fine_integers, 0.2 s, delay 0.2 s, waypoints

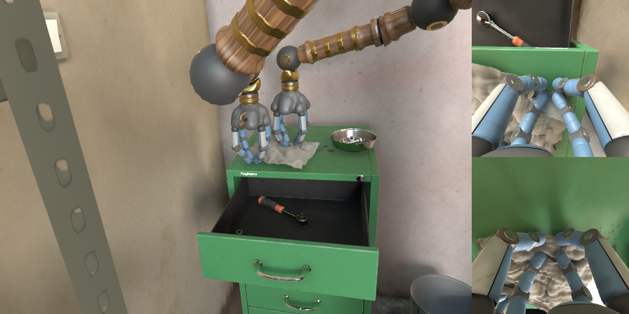R 809 10 868, 1 1 -100, -99 -11 -1, 32, tips 0 -26 179, 25 -1 179, 0 26 179, -25 0 179. L 754 187 868, 0 0 -100, -11 99 0, 19, tips 0 19 179, 20 0 178, 0 -19 178, -18 0 178. Camera -195 620 1297, 86 -34 -38, -40 -91 -10
80905,984,86848,-23288,20949,-37,3153,0,-2560,17878,2456,-69,17854,29,2552,17857,-2529,-44,17901,75416,18666,86817,-1655,31333,38,1875,0,1899,17881,1988,-40,17837,-18,-1936,17840,-1807,16,17827

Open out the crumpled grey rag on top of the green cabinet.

81028,570,86378,-23682,20565,11,4219,0,-3124,18119,3338,120,18147,4,3119,18129,-2733,25,18027,74884,18890,86499,-2182,31340,1,2139,0,1903,17891,2067,-10,17935,4,-2024,17940,-2259,-76,18027
